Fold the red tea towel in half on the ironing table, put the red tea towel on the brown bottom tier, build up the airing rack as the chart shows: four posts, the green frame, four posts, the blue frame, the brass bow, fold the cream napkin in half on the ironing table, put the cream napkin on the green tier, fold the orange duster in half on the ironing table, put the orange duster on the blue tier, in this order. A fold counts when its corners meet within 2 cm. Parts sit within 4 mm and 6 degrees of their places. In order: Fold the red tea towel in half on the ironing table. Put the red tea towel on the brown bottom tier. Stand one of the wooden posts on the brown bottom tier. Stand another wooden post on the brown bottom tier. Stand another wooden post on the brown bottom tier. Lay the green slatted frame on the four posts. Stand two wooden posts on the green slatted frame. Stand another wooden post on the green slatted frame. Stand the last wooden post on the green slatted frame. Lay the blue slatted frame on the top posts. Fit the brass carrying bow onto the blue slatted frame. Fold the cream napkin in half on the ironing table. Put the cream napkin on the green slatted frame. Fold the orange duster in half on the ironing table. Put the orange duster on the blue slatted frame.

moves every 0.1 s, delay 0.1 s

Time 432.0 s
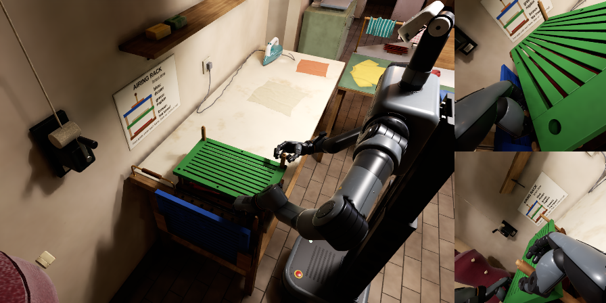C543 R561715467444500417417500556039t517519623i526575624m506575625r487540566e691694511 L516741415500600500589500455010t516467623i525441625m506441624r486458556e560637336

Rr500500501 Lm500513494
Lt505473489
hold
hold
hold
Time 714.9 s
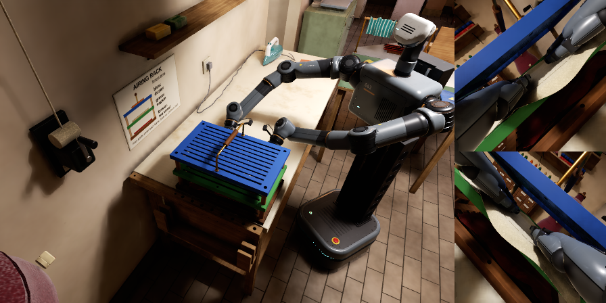C543 R500739496486593467476464410028t558603574i533642596m506653602r478644597e577677583 L536739476478593472558536573029t558397574i533357597m506347602r478356597e624674447

R500501498500500499500
R499501497
R498501496
R498500495
R497500495
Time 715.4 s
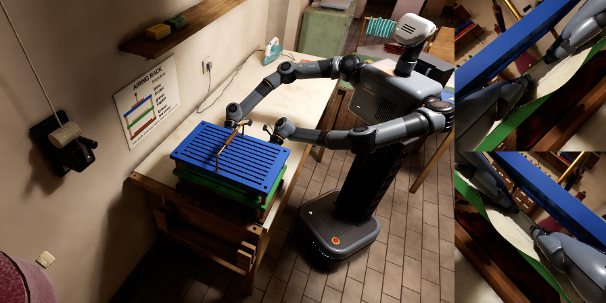C543 R500740495487593466475464410028t558603574i533643596m506653601r478644597e577677581 L536739476478593472558536573029t558397574i533357597m506347602r478356597e624674447

R497500495
R499500496i500500501
R499501498 Lm500501500
hold
R500500500i500499500
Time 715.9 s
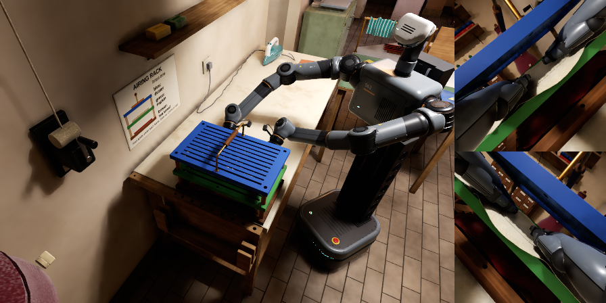C543 R499740493487593466476464410029t558603574i533643596m506653601r478644597e576678579 L536739476478593472558536573029t558397574i533357597m506347601r478356597e624674447

Ri500500499
Ri500499500 Lm500500501
hold
Ri500500501
R500501501
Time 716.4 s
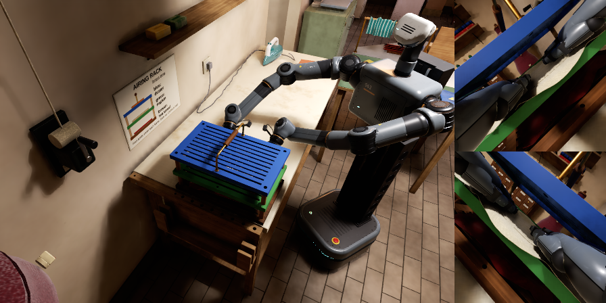C543 R499740493487593466475464410028t558603574i533643596m506653601r478644597e576678579 L536739476478593472558536573029t558397574i533357597m506347601r478356597e624674447

hold
Rm500499501
Ri500499500
hold
R500500499 L500500499
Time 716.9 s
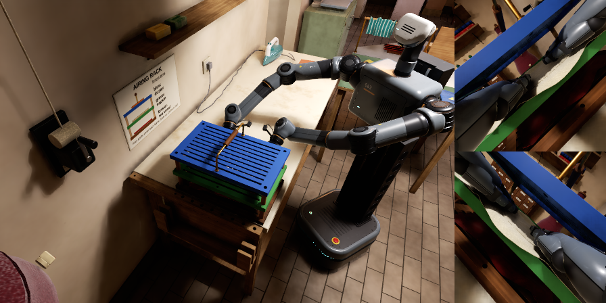C543 R499740493487593466476464410029t558603574i533643596m506653601r478644597e576678579 L536739476478593472558536573029t558397574i533357597m506347601r478356597e624674447

R499500498i500499501 L499500498
R498500496 L498500496
R497500494i500500501 L497500495
R498501494m500499501 L497500495
R498501494 L498500495
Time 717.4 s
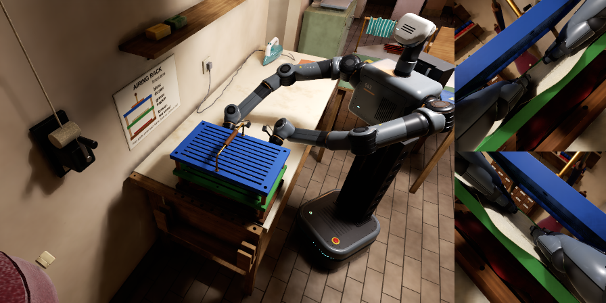C543 R498740492487593466476464410029t558603574i533643596m506653601r478644597e576678577 L535739474478593472558536573029t558397574i533357597m506347602r478356597e624674447

R497500495i500499501m500498502 L498500495
R497500495 L497500495
R497500494i500499501 L497500494
R498501494 L497500494
R498501495 L497500494
